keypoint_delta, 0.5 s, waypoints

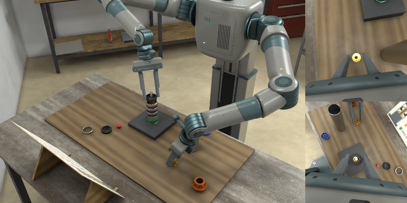R -37 830 1206, 9 92 -38, -97 0 -25, 51. L 51 976 945, -29 92 26, 66 0 75, 49. Base. Camera 1913, -2 58 81, 100 4 0

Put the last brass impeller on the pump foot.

R500518500491500498510500503 L501494500472500470525500530 B500500500
